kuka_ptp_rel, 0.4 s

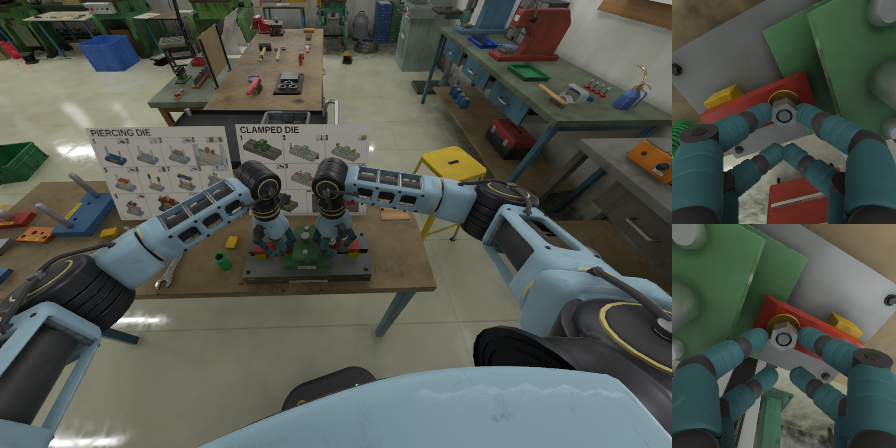R joints 65 34 -77 100 -106 95 -39, 442 -113 105, -8 -1 -100, 20 -98 0, 22, tips 18 -20 131, 19 18 131, -19 12 129, -19 -13 129. L joints 68 16 -77 80 -110 97 -67, 481 41 105, -7 5 -100, -63 -78 0, 14, tips 19 15 130, 19 -15 130, -19 -6 127, -19 6 128. Torso joints 751. Base. Camera 127 -22 624, 59 -18 -79, -28 -96 0

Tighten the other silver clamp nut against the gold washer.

R: PTP_REL {A1 4.21, A2 0.78, A3 -5.10, A4 0.11, A5 -0.88, A6 -1.69, A7 -47.79}
R: GRIP(26.1)
R: SET_thumb({thumb_x 1.1, thumb_y 0.0, thumb_z 0.1})
R: SET_index({index_x 0.0, index_y 1.1, index_z 0.1})
R: SET_middle({middle_x 0.0, middle_y 6.6, middle_z 2.2})
R: SET_ring({ring_x 0.0, ring_y -6.5, ring_z 2.2})
L: PTP_REL {A1 0.67, A2 -0.04, A3 -0.78, A4 -0.28, A5 0.24, A6 -0.26, A7 -6.45}
L: GRIP(0.0)
L: SET_thumb({thumb_x 0.0, thumb_y 2.3, thumb_z 0.7})
L: SET_index({index_x 0.0, index_y -4.2, index_z 1.9})
L: SET_middle({middle_x 0.0, middle_y -3.6, middle_z 1.3})
L: SET_ring({ring_x 0.0, ring_y 3.5, ring_z 1.4})
